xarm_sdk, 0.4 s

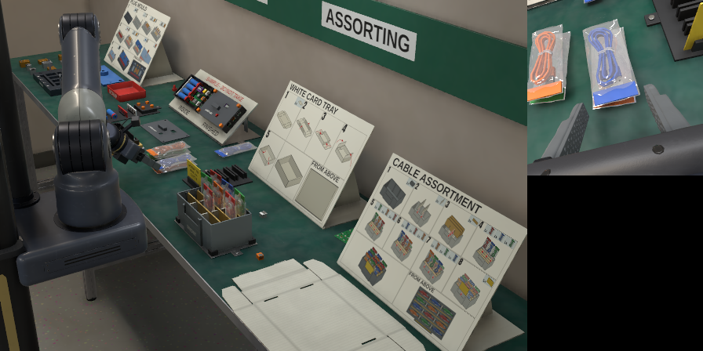R 385 446 44, 74 5 -67, 8 -100 1, 66. Base. Camera -359 -1503 1000, 45 78 -44, 86 -51 0
arm.set_servo_cartesian([384.6, 446.2, 43.5, 179.4, -47.6, 4.9])
arm.set_gripper_position(513)
base.move(0.0, 0.0, 0.0)

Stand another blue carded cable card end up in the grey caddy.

arm.set_servo_cartesian([400.7, 447.2, 29.2, 179.5, -47.6, 4.9])
base.move(0.0, -0.1, 0.0)
